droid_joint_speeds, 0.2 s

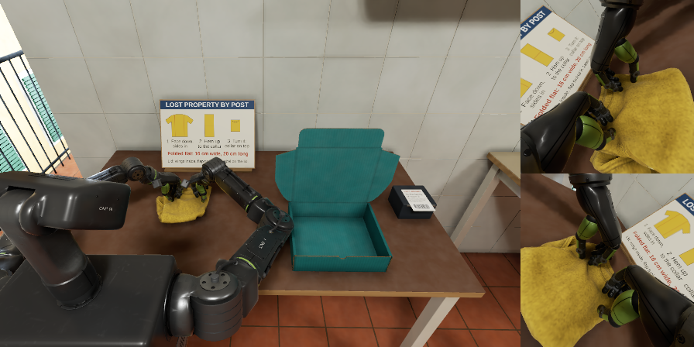R joints 70 26 -64 79 64 -63 8, 607 -58 824, 3 3 -100, 77 64 4, 22, tips 15 28 124, 21 65 125, 4 65 125, -12 66 122, -28 68 109. L joints 77 26 -76 78 70 -57 11, 607 45 821, 2 -2 -100, -76 65 -3, 10, tips 16 -35 123, 21 -60 125, 4 -61 125, -13 -57 122, -28 -59 109. Torso joints 296. Base. Camera -243 -308 1572, 80 1 -60, 1 -100 -1

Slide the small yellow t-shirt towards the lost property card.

[0.00, -0.01, 0.00, -0.02, 0.00, 0.00, -0.01, 0.77, 0.000, 0.001, 0.005, 0.000, 0.000, 0.000, 0.000, 0.000, 0.000, 0.000, 0.000, 0.000, 0.000, 0.000, 0.000, 0.00, -0.01, 0.00, -0.01, 0.00, 0.00, -0.01, 0.86, 0.000, 0.000, 0.000, 0.000, 0.000, 0.000, 0.000, 0.000, 0.000, 0.000, 0.000, 0.000, 0.000, 0.000, 0.000, 0.000, 0.000, 0.000, 0.00]
